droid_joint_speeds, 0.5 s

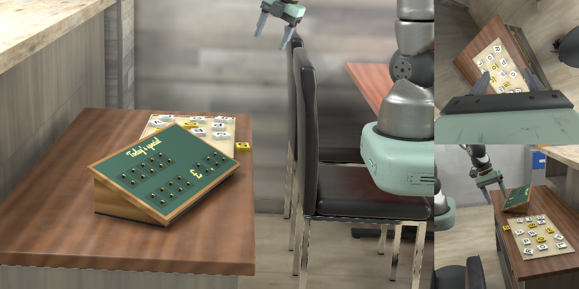R joints 42 3 -4 120 9 38 67, 372 -310 276, 30 -17 -94, -82 45 -35, 73. Torso joints 468. Camera 459 1719 590, 2 -95 -30, -100 -4 3

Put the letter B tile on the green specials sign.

[-0.06, 0.22, 0.16, -0.11, -0.10, -0.05, -1.02, 0.44, 0.000]
